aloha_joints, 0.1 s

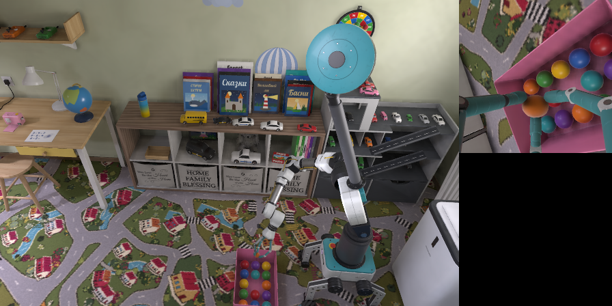R joints 68 39 -92 95 -150 32 50, 562 2 317, 38 44 -81, -76 -35 -55, 27, tips 0 -20 198, 17 10 198, -17 10 198. Torso joints 91. Base. Camera 624 1155 2213, 7 -74 -66, -100 -10 0
[1.181, 0.681, -1.604, 1.660, -2.622, 0.560, 0.879, 0.15, 0.000, -0.020, 0.198, 0.017, 0.010, 0.198, -0.017, 0.010, 0.198, 0.091, 0.000, 0.000, 0.000]

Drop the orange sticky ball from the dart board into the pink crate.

[1.173, 0.630, -1.607, 1.604, -2.619, 0.583, 0.878, 0.06, 0.000, -0.014, 0.197, 0.010, 0.006, 0.196, -0.008, 0.006, 0.195, 0.091, 0.000, 0.000, 0.000]
